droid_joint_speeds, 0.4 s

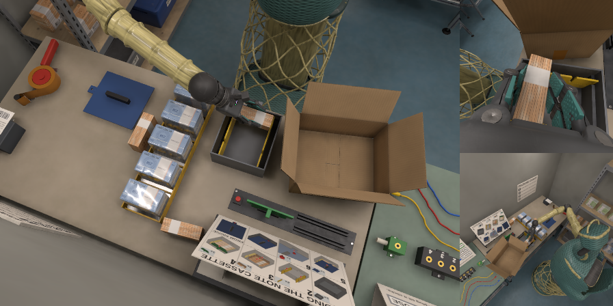R joints 83 46 80 120 109 45 -26, 559 27 171, -21 66 -73, 97 3 -26, 44. Torso joints 794. Base. Camera 1053 153 1207, -31 -14 -94, -37 93 -2

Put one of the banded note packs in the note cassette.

[-0.14, 0.05, 0.03, -0.04, 0.07, -0.08, -0.21, 0.70, 0.000, 0.000, 0.000, 0.000]
